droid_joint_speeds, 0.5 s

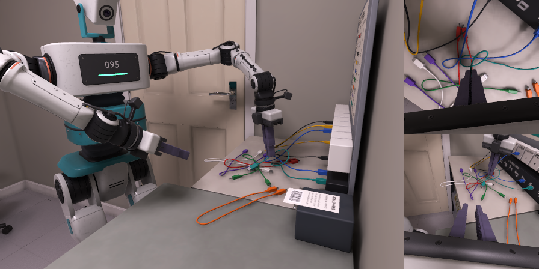R joints 107 29 -135 106 25 20 -121, 425 56 928, 0 87 -50, 100 0 0, 19. L joints 105 53 -123 88 91 -71 98, 515 390 861, 6 14 -99, 91 -43 0, 3. Torso joints 351. Base. Camera 1013 -391 1193, -71 64 -27, 68 73 -4

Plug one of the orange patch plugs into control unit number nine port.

[0.00, 0.00, 0.00, 0.00, 0.00, 0.00, 0.00, 0.85, 0.00, 0.04, 0.06, -0.19, 0.36, -0.05, -0.27, 1.00, 0.001, 0.000, 0.000, 0.000]
